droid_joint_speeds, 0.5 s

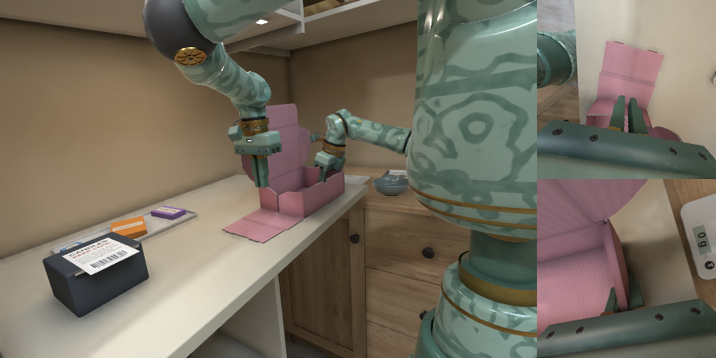R joints 11 -6 -3 97 142 103 -31, 470 -197 879, 35 0 -94, 1 -100 0, 9. L joints 80 25 -99 89 104 -88 3, 462 95 970, 1 -3 -100, 100 1 1, 8. Torso joints 446. Base. Camera 2 574 1145, 65 -72 -25, -75 -65 -10

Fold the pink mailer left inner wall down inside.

[0.00, 0.01, -0.09, -0.02, -0.15, 0.01, 0.43, 0.93, -0.47, 0.23, 0.60, -0.96, 0.30, 0.51, -2.09, 1.00, 0.002, 0.000, 0.000, 0.000]
